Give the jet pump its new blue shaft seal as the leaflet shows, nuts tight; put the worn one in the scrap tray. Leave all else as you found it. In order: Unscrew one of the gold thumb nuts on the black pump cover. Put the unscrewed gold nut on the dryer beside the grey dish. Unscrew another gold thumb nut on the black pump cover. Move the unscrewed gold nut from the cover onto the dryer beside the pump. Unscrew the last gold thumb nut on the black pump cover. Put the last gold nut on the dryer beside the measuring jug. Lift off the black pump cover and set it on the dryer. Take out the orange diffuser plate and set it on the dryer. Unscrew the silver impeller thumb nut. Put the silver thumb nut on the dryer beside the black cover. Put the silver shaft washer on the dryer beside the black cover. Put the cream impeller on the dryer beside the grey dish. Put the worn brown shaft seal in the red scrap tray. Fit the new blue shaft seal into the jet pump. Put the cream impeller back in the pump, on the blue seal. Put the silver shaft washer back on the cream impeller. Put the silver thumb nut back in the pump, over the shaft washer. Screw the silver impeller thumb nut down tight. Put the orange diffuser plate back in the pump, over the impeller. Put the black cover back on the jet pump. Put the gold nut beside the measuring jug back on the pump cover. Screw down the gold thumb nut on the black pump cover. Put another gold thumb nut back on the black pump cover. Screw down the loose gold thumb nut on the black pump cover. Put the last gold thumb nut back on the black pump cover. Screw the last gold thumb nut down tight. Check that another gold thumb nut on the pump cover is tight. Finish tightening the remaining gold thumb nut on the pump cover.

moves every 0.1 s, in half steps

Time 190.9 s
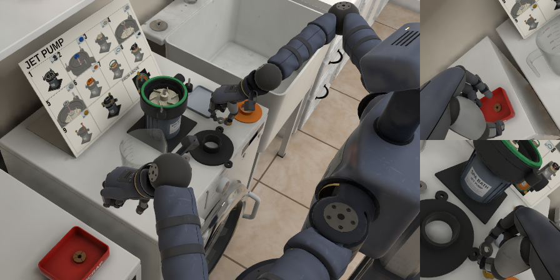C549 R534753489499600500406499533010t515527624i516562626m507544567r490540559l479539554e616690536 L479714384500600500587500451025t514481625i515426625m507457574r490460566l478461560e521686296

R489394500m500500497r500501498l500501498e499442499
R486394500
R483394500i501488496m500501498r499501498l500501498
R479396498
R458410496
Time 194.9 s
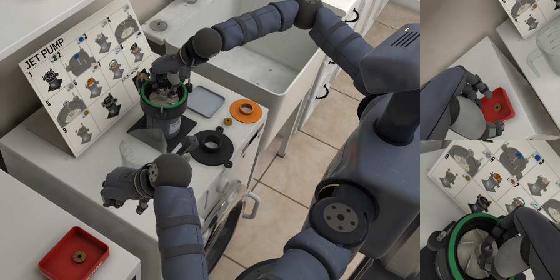C549 R491730487500600500406500534011t515528624i515561625m507545563r490543555l478542551e584678521 L479714384500600500587500451025t514481625i515426625m507457574r490460566l478461560e521687296

Rt500506499i501494499
R500500500t500499500i500499500
Rt500498500i500501500
Rt500497500i500502500
Rt500497500i500504500
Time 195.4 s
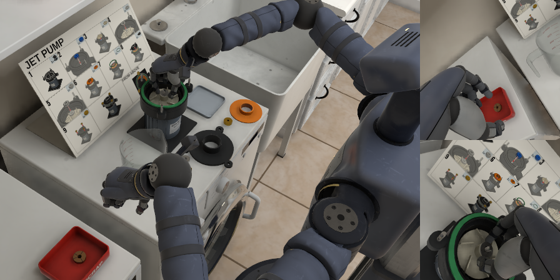C549 R491730487500600500406500534015t515524624i515564626m507545563r490543555l478542551e584678521 L479714384500600500587500451025t514481625i515426625m507457574r490460566l478461560e521687296

Rt500493500i500510500m500500502r500499502l500499501
Rt500495500m500498506r500496504l501498505
Rt500498500m499499506r500499505l500499504
Rm499500506r500499503l501498504
Rm500500506r500501505l501499504
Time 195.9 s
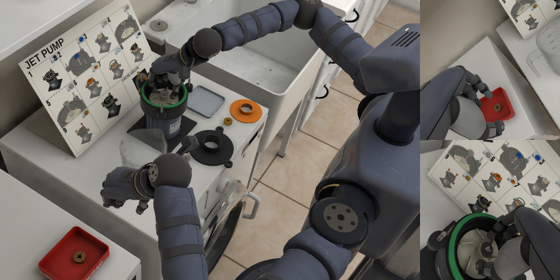C549 R491730487500600500406500534024t515520624i515573626m506544570r490541561l478539556e584678521 L479714384500600500587500451025t514481625i515426625m507457574r490460566l478461560e521687296

Rm500499504l501499504
Rm500499503
Rm500500501r500500502
Rl500500501
R500490500r500499501e503488500
R500476500r500499501
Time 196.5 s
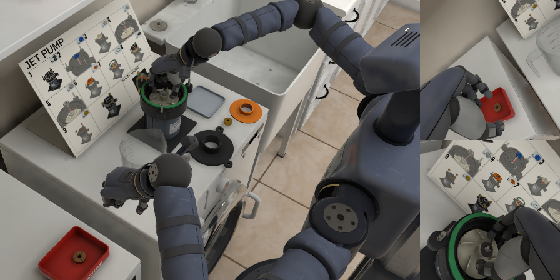C549 R491730487500600500406500534023t515520624i515573626m506543574r490541565l479539559e584677521 L479714384500600500587500451025t514481625i515426625m507457574r490460566l478461560e521686296

R500460500
R501450499
R509444486
R523446464500504500500
R538460439500508500500e496464487
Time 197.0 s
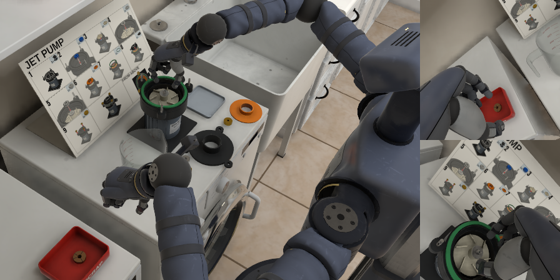C549 R493718485500600500406500534023t515520624i515573626m506543574r490540566l479539560e585671520 L479714384500600500587500451025t514481625i515426625m507457574r490460566l478461560e521686296

R550480419500510500500e490468484
R554498409501508499500e483476480
R554506409501508499500
R547528422499510499500
R535560441499510499500
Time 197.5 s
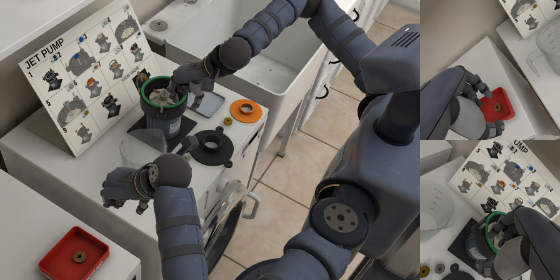C549 R507717461499600500410499543023t515520624i515573626m506543574r490540566l479539560e580666515 L479714384500600500587500451025t514481625i515426625m507457574r490460566l478461560e521687296

R522588465499508499500
R509600486500506500500e478546494
R501606499500504500500e482548495
R500608500500504500500e482554493
R501596499500504500500e485556493
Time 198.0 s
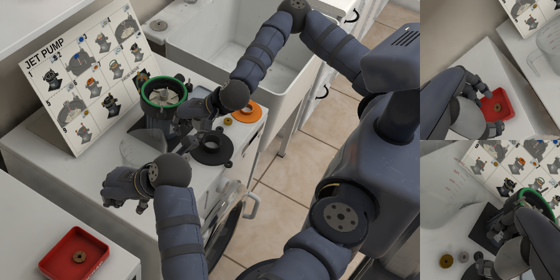C549 R510743457500600500412500548023t515520624i515573626m506543574r490540566l479539560e574678512 L479714384500600500587500451025t514481625i515426625m507457574r490460566l478461560e521686296

R501574499e492542497
R500548500500502500500
R501526501
R501512501
hold
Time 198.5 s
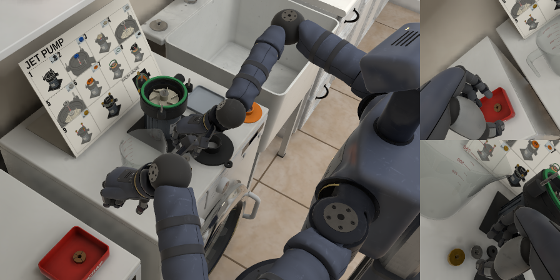C549 R510755457500600500413500549023t515520624i515573626m506543574r490540566l479539560e572685512 L479714384500600500587500451025t514481625i515426625m507457574r490460566l478461560e521686296

hold
R500500500
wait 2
R501520499
R501540499
R500544500
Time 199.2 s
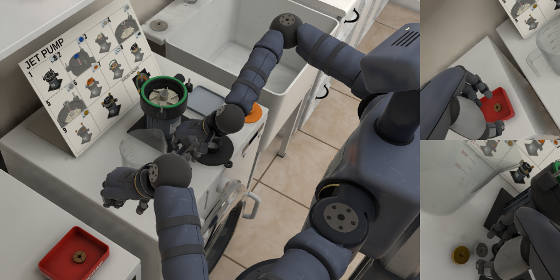C549 R510759457500600500413500549023t515520624i515573626m506543574r490540566l479539560e572688511 L479714384500600500587500451025t514481625i515426625m507457574r490460566l478461560e521686296

R499534501
R501520501
hold
hold
hold
R500500500t500504500i500494499
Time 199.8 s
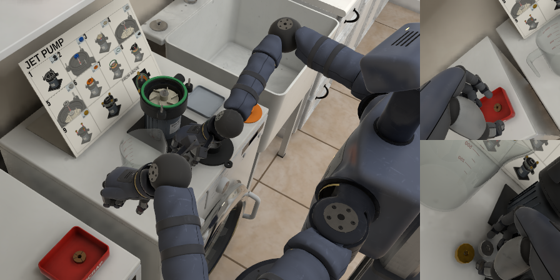C549 R510764457500600500413500549023t515520624i515573626m506543574r490540566l479539560e572691511 L479714384500600500587500451025t514481625i515426625m507457574r490460566l478461560e521686296

Rt500505500i500493499
Rt500505500i500494500
Rt500504500i500496500
Rt500504500i500496500
Rt500504500i500495500
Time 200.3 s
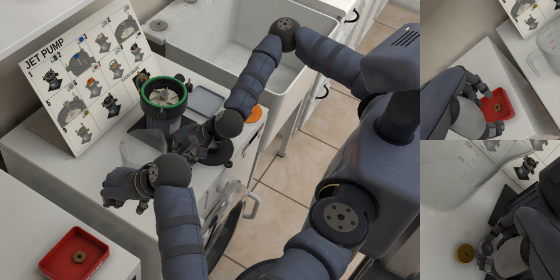C549 R510764457500600500413500549013t515527624i515565625m506543574r490540566l479539560e572691511 L479714384500600500587500451025t514481625i515426625m507457574r490460566l478461560e521686296

Rt500504500i500496500
Rt500502499i500498499
Rt501509497i501492497m500500498r500500498l500501499
Rt501515495i502486495m500500497r500500497l501500497
Rt501517495i502484495m500500497
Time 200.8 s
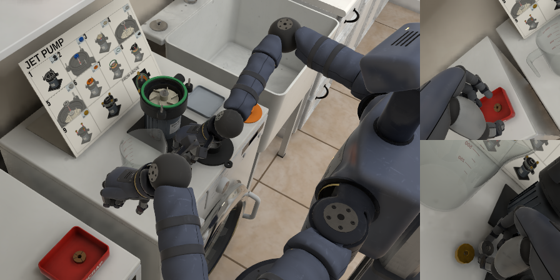C549 R510764457500600500413500549010t515529624i515563625m507544572r490540564l479539558e572691511 L479714384500600500587500451025t514481625i515426625m507457574r490460566l478461560e521686296

Rm500500497r500500497l501500497
R500496500m500500497r500500497
R500478500m500500497l501500498e500480503
R500454500m500500497r500500497l500500498e501470504
R500428500e507454507
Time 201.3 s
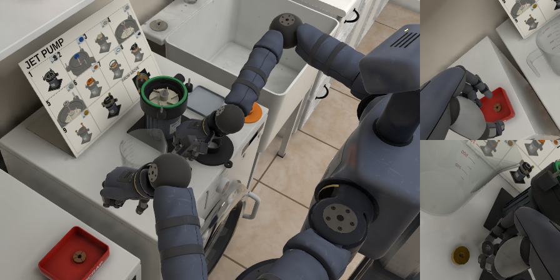C549 R510758457500600500413500549009t515529624i515563625m507544567r490540560l479539554e572688511 L479714384500600500587500451025t514481625i515426625m507457574r490460566l478461560e521687296

R501408501m500500497r500501497l500500498e510444507
R503398500e513442507
R500394500m500500497l500501498e514444506
R499396499e513442502
R498400504m500501498r499501499e516446502
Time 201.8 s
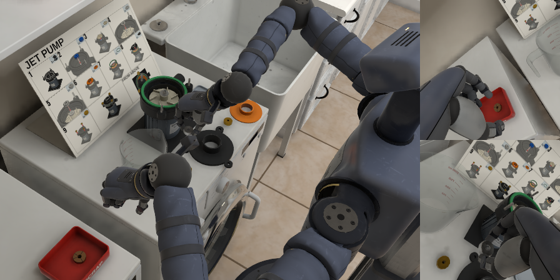C549 R510731457500600500413500549009t515529624i515563625m507544564r491541557l479540552e575673512 L479714384500600500587500451025t514481625i515426625m507457574r490460566l478461560e521686296

R487406521e520456506
R475420543l500501499e525466512
R460450566r500501499e525484518
R450480581e522504520
R447498589e518512519
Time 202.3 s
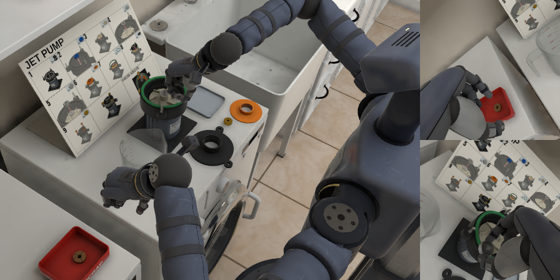C549 R501717472500600500413500549010t515529624i515563625m507545563r490542556l478541551e580667516 L479714384500600500587500451025t514481625i515426625m507457574r490460566l478461560e521686296

R448502588
R459500570
R471502550
R482500531
R490500515
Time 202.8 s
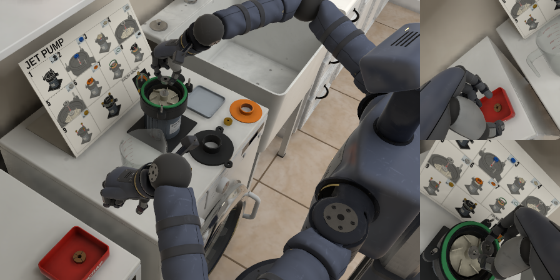C549 R492717487500600500413500549010t515529624i515563625m507545563r490542556l478541551e582670518 L479714384500600500587500451025t514481625i515426625m507457574r490460566l478461560e521686296

hold
R500500500
hold
hold
R501512501
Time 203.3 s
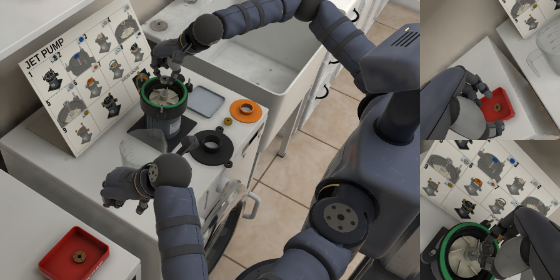C549 R492717487500600500413500549010t515529624i515563625m507545563r490542556l478541551e582670518 L479714384500600500587500451025t514481625i515426625m507457574r490460566l478461560e521686296

R501526501
R500532500
R500528500
R501520499
R501514499
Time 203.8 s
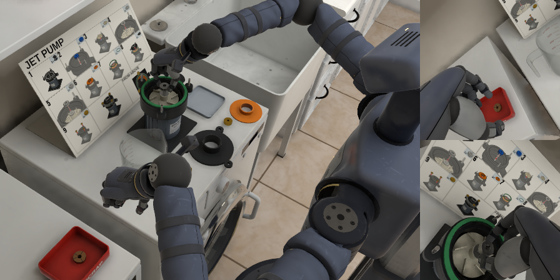C549 R492724487500600500413500549010t515529624i515563625m507545563r490542556l478541551e582673519 L479714384500600500587500451025t514481625i515426625m507457574r490460566l478461560e521686296

R500512500
R500512500
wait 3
Rt501508498i501492498
Rt500499500i500499500
Rt500498500i500501500
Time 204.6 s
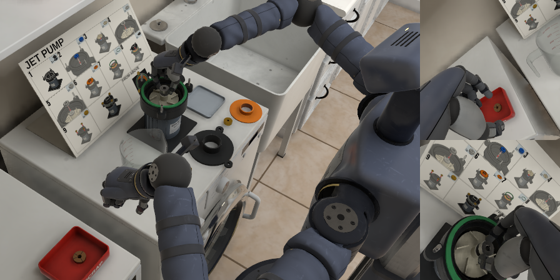C549 R492726487500600500413500549012t515528624i515564625m507545563r490542556l478541551e582675519 L479714384500600500587500451025t514481625i515426625m507457574r490460566l478461560e521686296

Rt500497500i500503500
Rt500497500i500504500
Ri500503500
R501500501i500503500m500499504r500499502l500499502
Rm500498507r500498506l500498505
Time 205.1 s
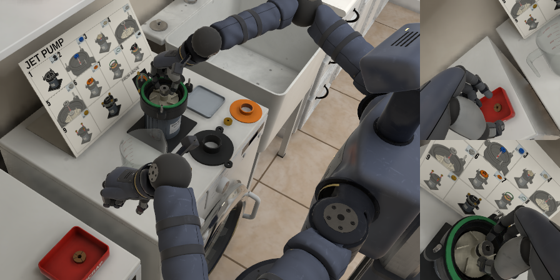C549 R492726487500600500413500549017t514525624i515568625m507544565r490541557l478541552e582675519 L479714384500600500587500451025t514481625i515426625m507457574r490460566l478461560e521686296

Rm500498507l500499504
Ri500501500m499500506
Rm499501504r500500502l501500502
Rm500501503r500500502
R505500487m500500502r500500502e496494496
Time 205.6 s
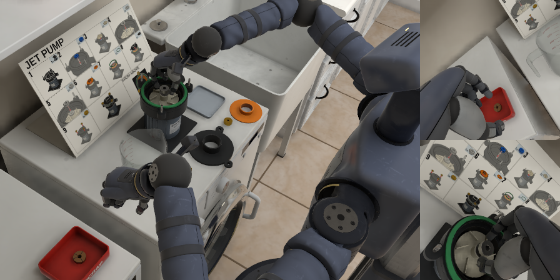C549 R492726487500600500413500549018t514524624i515570625m506543573r490540563l479539557e582675519 L479714384500600500587500451025t514481625i515426625m507457574r490460566l478461560e521686296

R511498462r500500502l500500502e492488491
R516496465m500500501r500500502
R517500500r500500502l500500502
R520500533
R529502545i499495499
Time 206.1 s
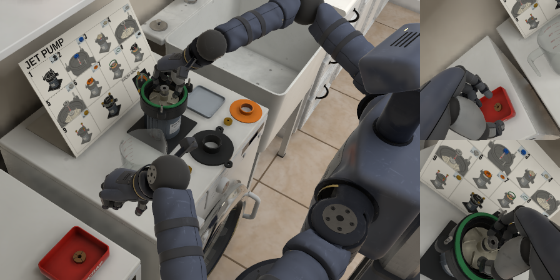C549 R495725485500600500413499549022t514524624i516578626m506543574r490540566l478539559e583673520 L479714383500600501587500451025t514481625i515426625m507457574r490460566l478461560e521686295

R512502550
R471502547i499488498
R446498524i500496500e472502480
R455500488i500500501e468498475
R471500464i500502501e472496477
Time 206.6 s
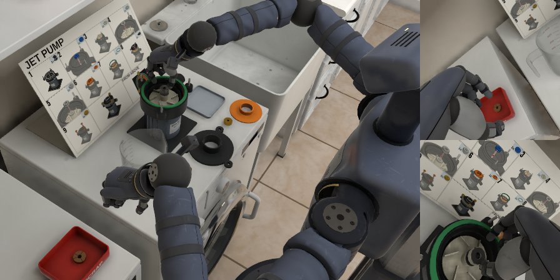C549 R489726492501600500413501549019t510522624i515569625m506543574r490540566l478539559e582674519 L479714384500600500587500451025t514481625i515426625m507457574r490460566l478461560e521687296

R475500460t506502501i500501500e469498474
R494498453t513505501e481496483 L501500499
R529500447t517511501e504492502
R547500468500500500500t510511499
R542500509t500502500
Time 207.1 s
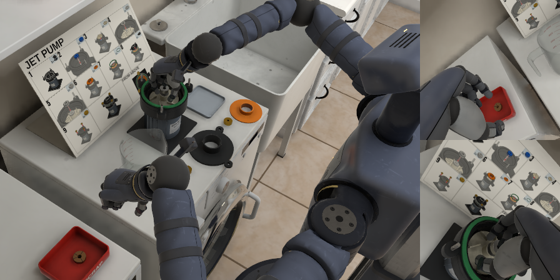C549 R492726481500600500413500549016t519525625i515570625m506543574r490540566l478539559e580673517 L479715383500600501587500451025t514481625i515426625m507457574r490460566l478461560e521687295

R532498539t497499500 L506496506
R530502546
R510504551t498498500 L501498504
R469502546t499499500i500489499
R447498526i500496499e474500481
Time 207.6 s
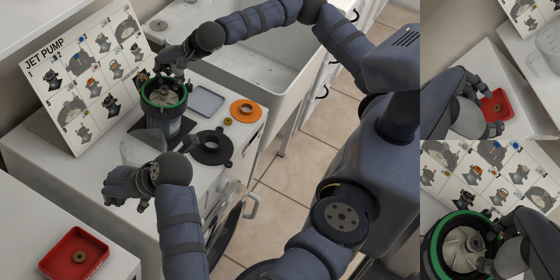C549 R494726492500600500413500549018t515524625i515570626m506543574r490540566l478539559e585675521 L480714384500600500587500451025t514481625i515426625m507457574r490460566l478461560e520687296

R456500486i500499500 L497502494
R471500464i500501500
R475500457 L501500499
R493500452t512506500 L501500499
R529500447t515511500
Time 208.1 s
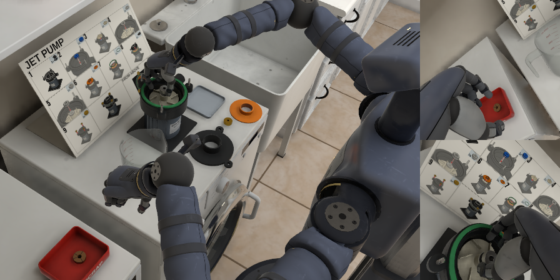C549 R488726484500600500413500549021t514521625i515570625m506543574r490540566l478539559e578674516 L480714384500600500587500451025t514481625i515426625m507457574r490460566l478461560e521686296

R549500470t509510499
R542498509t501502500e531492523
R532498539t497499500e535492525 L504496504
R530502546 L501498504
R511504550
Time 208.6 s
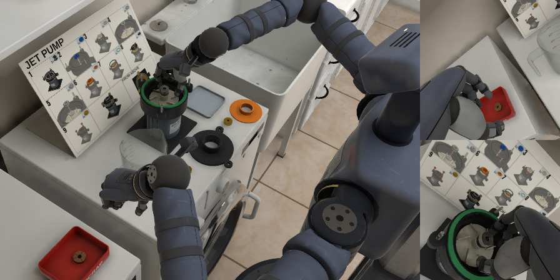C549 R496726486500600500413500548022t516524624i515578626m506543574r490540566l478539559e585673521 L479714383500600500587500451025t514481625i515426625m507457574r490460566l478461560e521687295

R469502546i499489499 L504498504
R447498526i500495499
R456500486i500499500 L497502497
R471502464i500501500
R474500458
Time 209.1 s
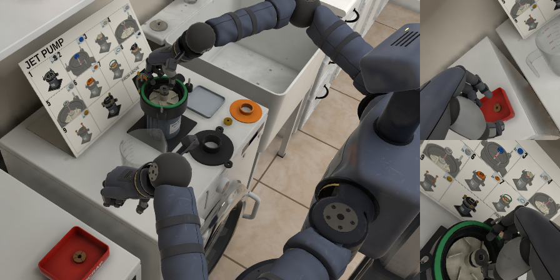C549 R488726489501600500413501549024t504517624i515569625m506543574r490540566l478539559e581675518 L480714384500600500587500451025t514481625i515426625m507457574r490460566l478461560e520687296

R493500452t512505501 L500500497
R529500447t515511500e503488500 L496502496
R549500470t509510499e524482516
R542498509t500502500e531492523
R532500536t497499500 L506496506
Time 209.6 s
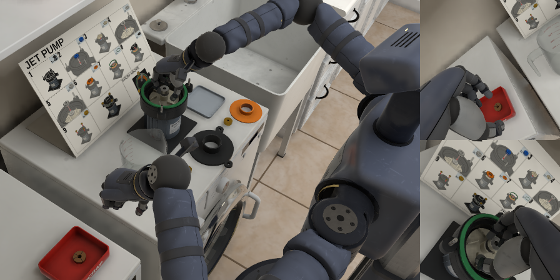C549 R494726482499600500412500548018t518525624i516573626m506543574r490540566l478539559e582673518 L479714383500600501587500451025t514481625i515426625m507457574r490460566l478461560e521686295

R529502545
R511504553
R470502550i499489499 L504498504
R448498527
R456500486i500499500 L497502497
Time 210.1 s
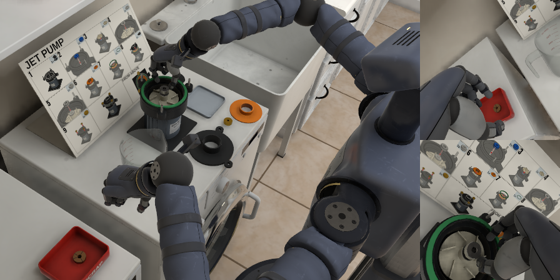C549 R491726493500600499413501549017t515524624i515569625m506543574r490540566l478539559e583675520 L480714385500600500587500451025t514481625i515426625m507457574r490460566l478461560e520686296

R470500463e471494475
R474500458i500501500e467492471 L500500497
R493498452t511505501 L502500496
R529500447t515512501
R549502470t509511499
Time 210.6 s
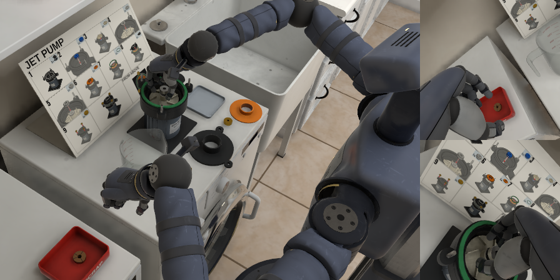C549 R491726481500600500413500549018t517524625i515570625m506543574r490540566l478539559e579673516 L479714383500600500587500451025t514481625i515426625m507457574r490460566l478461560e521686295

R542500509t501502500
R530498537t497499500 L503496506
R529502545
R510504551t498498500 L501498504
R471502547t499499500i499489499e493502496
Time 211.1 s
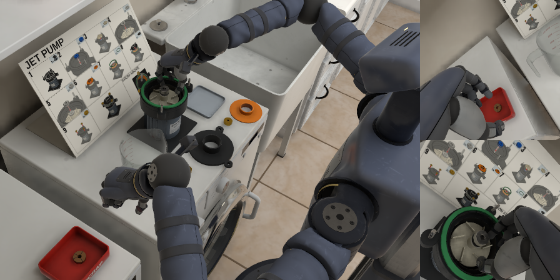C549 R495726490500600500413500549018t515524625i515571625m506543574r490540566l478539559e586674522 L479714384500600500587500451025t514481625i515426625m507457574r490460566l478461560e521686296

R448498527i500495500e472498480
R456500486i500499500
R471500464 L496502496
R474498458t505502500i500501500
R493500452t512505500 L502500496
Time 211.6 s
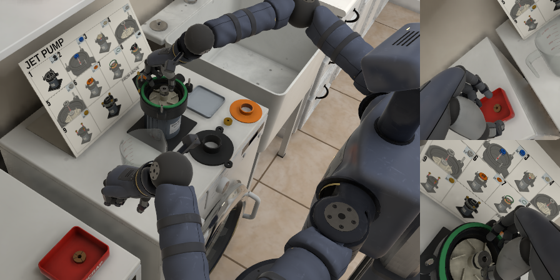C549 R488726488501600500413501549028t505514624i515569626m506543574r490540566l478539559e579674517 L480714385500600500587500451025t514481625i515426625m507457574r490460566l478461560e520687296

R529500444t516511500
R549500467t511511499
R542500509t501502500e531492523
R532500539t497499500 L504496507
R530500546
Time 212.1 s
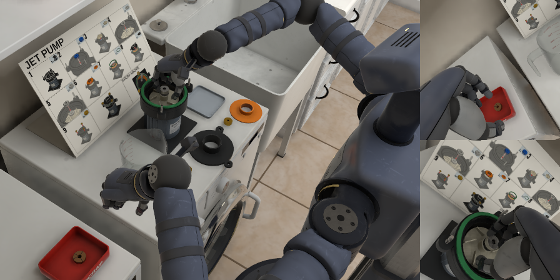C549 R495726483499600500412499548020t518525624i517576627m506543574r490540566l478539559e583673520 L479714383500600501587500451025t514481625i515426625m507457574r490460566l478461560e521686295

R511502553
R471502547t499499500i500489498 L504498504
R447500526i500495499
R456502486i500499500 L499502496
R471500464i500501500e471492475
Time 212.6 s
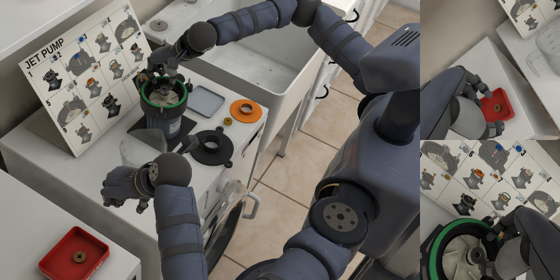C549 R489727491501600500413501549021t508521624i515569625m506543574r490540566l478539559e582675519 L479714384500600500587500451025t514481625i515426625m507457574r490460566l478461560e520686296

R474498458i500501500
R474498461t511506501 L500500497
Rt514512500
R487502493t510514499
Rt502505499
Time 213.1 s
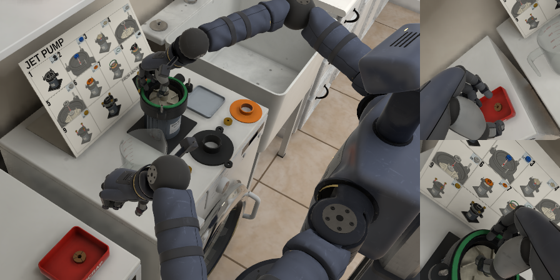C549 R484727485501600500413501549016t519526624i515570625m506543574r490540566l478539559e577674514 L479714383500600500587500451025t514481625i515426625m507457574r490460566l478461560e521686295

R506498506t498499500 L504496504
R524498494t496497500
R552498470
R557500476
R539500509
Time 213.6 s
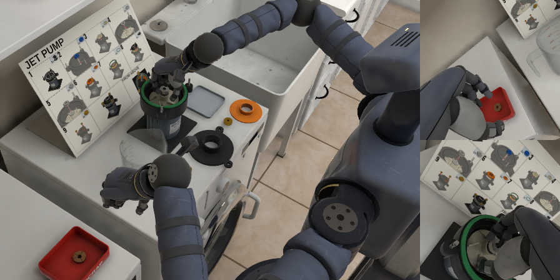C549 R494726482500600500413500549019t515524624i515570625m506543574r490540566l478539559e580674518 L479714383500600500587500451025t514481625i515426625m507457574r490460566l478461560e521686296

R526500533e529498522
R527502546e533496523
R510502551i498493499e524498516
R472502549i499489499e494506497 L506496506
R447498526i500495500 L503498500
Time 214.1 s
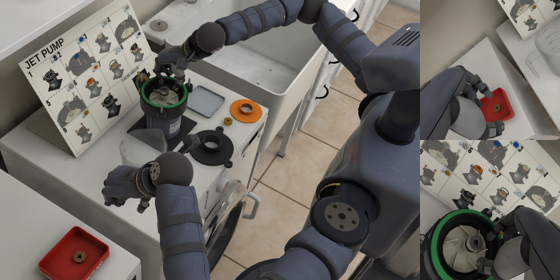C549 R493726493500600499413500549018t515523624i515569625m506543574r490540566l478539559e585674521 L480713385500600500587500451025t514481625i515426625m507457574r490460566l478461560e520687296

R455500488i500499500
R471502464i500501500
R475500457
R494500453t512506501
R529500447t515512501e503488500 L496502496
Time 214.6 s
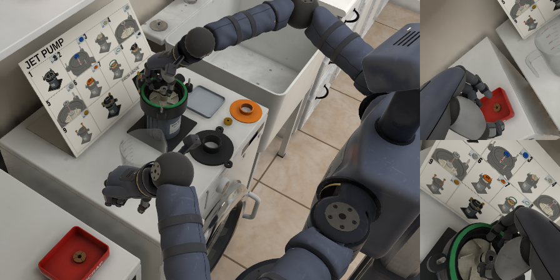C549 R488726484500600500413500549021t514521624i515569625m506543574r490540566l478539559e578674516 L480714384500600500587500451025t514481625i515426625m507457574r490460566l478461560e521687296

R549502470t509510500
R542500509t500502500
R532498539t497499500 L506496506
R529500547 L503498506
R510504551t498498500
